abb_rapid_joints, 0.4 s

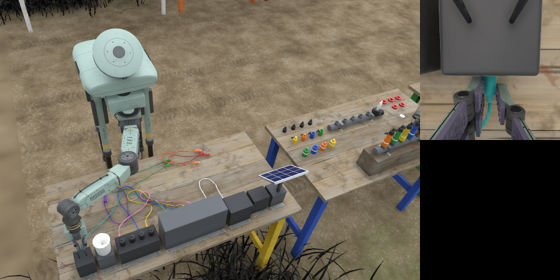R joints 11 100 90 52 -87 -91 -63, 811 -402 882, 21 0 -98, 0 -100 0, 14. Torso joints 598. Base. Camera 1719 -301 2399, -62 34 -71, 42 90 7
MoveAbsJ [10.5,99.8,89.8,52.4,-86.7,-90.8,-62.5], vmax, fine, tool0;
g_MoveTo 13.8;
Set_torso [598.2];
Set_base [0.0,0.0,0.0];

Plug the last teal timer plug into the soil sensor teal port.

MoveAbsJ [10.0,99.8,90.0,53.5,-85.8,-89.7,-63.1], vmax, fine, tool0;
g_MoveTo 0.0;
Set_base [0.2,-0.2,0.0];
